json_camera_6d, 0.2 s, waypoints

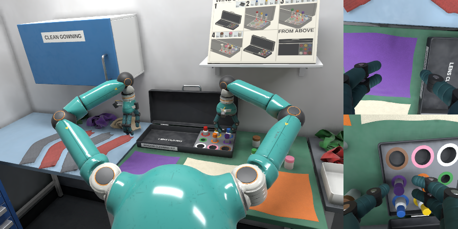R 259 73 1193, 6 89 44, -94 -10 33, 34, tips 0 -26 146, 12 25 147, -12 25 147. L -180 64 1171, 8 90 42, 33 -42 84, 59, tips 0 39 145, 12 -38 147, -12 -37 146. Base. Camera 698, -8 -91 -42
{"right": {"position": [0.259, 0.073, 1.193], "rotation": [-0.334, 0.436, -0.836, -0.941, -0.097, 0.326], "gripper": 0.034, "thumb": [0.000, -0.026, 0.146], "index": [0.012, 0.025, 0.147], "middle": [-0.012, 0.025, 0.147]}, "left": {"position": [-0.180, 0.064, 1.171], "rotation": [-0.939, -0.069, 0.337, 0.334, -0.420, 0.844], "gripper": 0.059, "thumb": [0.000, 0.039, 0.145], "index": [0.012, -0.038, 0.147], "middle": [-0.012, -0.037, 0.146]}, "base": [0.000, 0.000, 0.000]}

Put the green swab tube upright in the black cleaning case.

{"right": {"position": [0.287, 0.085, 1.165], "rotation": [-0.334, 0.431, -0.838, -0.941, -0.093, 0.327], "gripper": 0.037, "thumb": [0.000, -0.028, 0.146], "index": [0.012, 0.027, 0.147], "middle": [-0.012, 0.027, 0.147]}, "left": {"position": [-0.180, 0.064, 1.171], "rotation": [-0.939, -0.069, 0.337, 0.334, -0.421, 0.844], "gripper": 0.060, "thumb": [0.000, 0.039, 0.145], "index": [0.012, -0.038, 0.147], "middle": [-0.012, -0.037, 0.146]}, "base": [0.000, 0.000, 0.000]}
